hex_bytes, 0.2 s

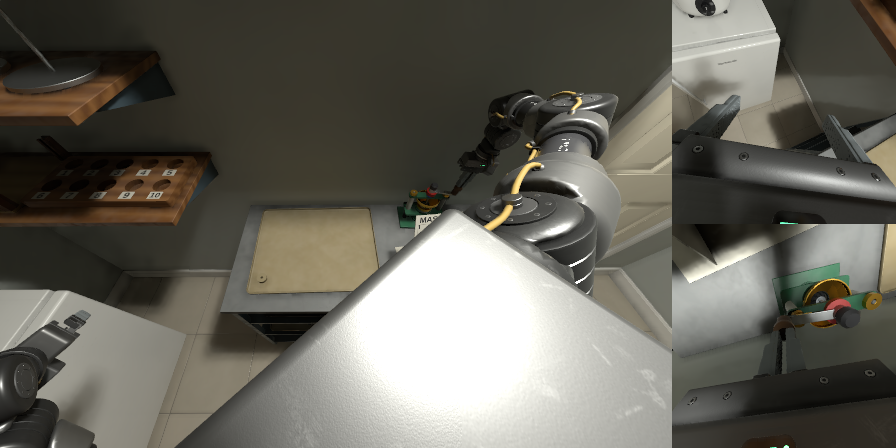R 473 584 622, -12 99 2, -99 -12 2, 7. L -545 476 70, -61 69 39, 54 0 84, 110. Base. Head -41 54. Camera 813, 0 80 59, 100 0 0

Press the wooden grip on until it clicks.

80F8077C3800800800EC2800800800800800800000800800800800800
